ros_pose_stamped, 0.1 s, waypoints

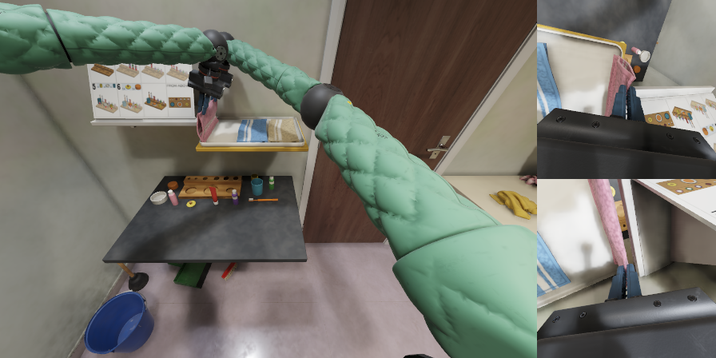R 1058 106 496, 10 38 -92, 13 91 39, 4. L 877 134 496, 11 38 -92, 13 91 39, 4. Base. Head -9 37. Camera 155 -10 709, 78 -12 -61, -15 -99 0
right_pose: {position: {x: 1.0575, y: 0.1062, z: 0.4955}, orientation: {x: 0.074, y: 0.977, z: 0.195, w: 0.038}}
right_gripper: {position: 0.0040}
left_pose: {position: {x: 0.8768, y: 0.1342, z: 0.4963}, orientation: {x: 0.076, y: 0.977, z: 0.197, w: 0.041}}
left_gripper: {position: 0.0041}
base: {forward: 0.0000, left: 0.0000, turn_left: 0.000}
head: {pan: -0.149, tilt: 0.650}

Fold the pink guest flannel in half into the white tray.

right_pose: {position: {x: 1.0552, y: 0.0882, z: 0.4829}, orientation: {x: 0.078, y: 0.979, z: 0.183, w: 0.037}}
right_gripper: {position: 0.0000}
left_pose: {position: {x: 0.8733, y: 0.1150, z: 0.4825}, orientation: {x: 0.078, y: 0.978, z: 0.188, w: 0.041}}
left_gripper: {position: 0.0000}
base: {forward: 0.0003, left: 0.0001, turn_left: 0.000}
head: {pan: -0.141, tilt: 0.648}
